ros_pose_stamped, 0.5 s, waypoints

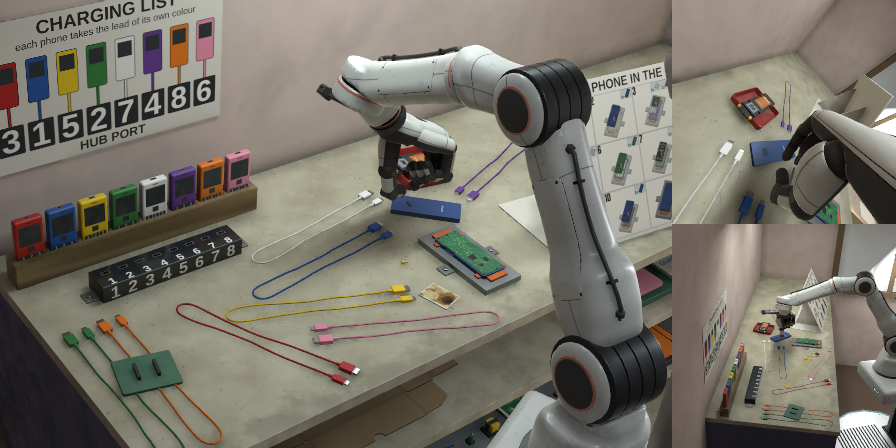R 549 -383 60, -10 1 -100, -30 -95 2, 5, tips 24 47 155, 25 86 156, 9 62 105, -14 57 93, -30 56 84. Camera -144 1156 1139, 39 -72 -57, -85 -52 8
pose: {position: {x: 0.5493, y: -0.3834, z: 0.0602}, orientation: {x: 0.987, y: -0.151, z: -0.049, w: 0.001}}
gripper: {position: 0.0052}
thumb: {thumb_x: 0.0245, thumb_y: 0.0475, thumb_z: 0.1548}
index: {index_x: 0.0253, index_y: 0.0858, index_z: 0.1564}
middle: {middle_x: 0.0093, middle_y: 0.0621, middle_z: 0.1052}
ring: {ring_x: -0.0137, ring_y: 0.0569, ring_z: 0.0932}
little: {little_x: -0.0300, little_y: 0.0557, little_z: 0.0844}

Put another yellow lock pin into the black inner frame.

pose: {position: {x: 0.5233, y: -0.3364, z: 0.0549}, orientation: {x: 0.908, y: -0.419, z: 0.003, w: 0.018}}
gripper: {position: 0.0056}
thumb: {thumb_x: 0.0245, thumb_y: 0.0469, thumb_z: 0.1541}
index: {index_x: 0.0253, index_y: 0.0856, index_z: 0.1564}
middle: {middle_x: 0.0093, middle_y: 0.0617, middle_z: 0.1046}
little: {little_x: -0.0305, little_y: 0.0555, little_z: 0.0847}
